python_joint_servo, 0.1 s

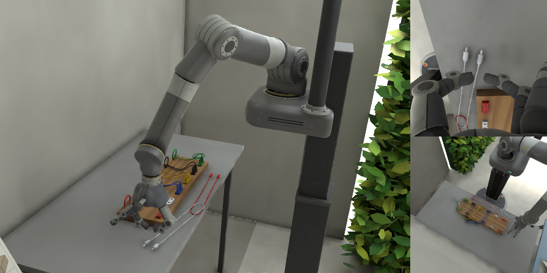R joints -66 67 -20 100 47 27 5, 391 387 46, -1 0 -100, 100 -8 -1, 18, tips 0 -21 157, 30 123 159, 0 20 160, -30 121 160. Torso joints 976. Base. Camera -93 1482 851, 26 -89 -37, -95 -30 6
arm.servo_j([-1.155, 1.178, -0.348, 1.739, 0.815, 0.472, 0.082])
arm.gripper.move(0.018)
arm.move_thumb(0.000, -0.021, 0.157)
arm.move_index(0.030, 0.123, 0.159)
arm.move_middle(0.000, 0.020, 0.160)
arm.move_ring(-0.030, 0.121, 0.160)
torso.move(0.976)
base.move(0.000, 0.000, 0.000)

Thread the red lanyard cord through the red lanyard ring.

arm.servo_j([-1.160, 1.213, -0.353, 1.716, 0.855, 0.473, 0.057])
arm.gripper.move(0.025)
arm.move_thumb(0.000, -0.025, 0.157)
arm.move_index(0.030, 0.125, 0.157)
arm.move_middle(0.000, 0.023, 0.160)
arm.move_ring(-0.030, 0.125, 0.157)
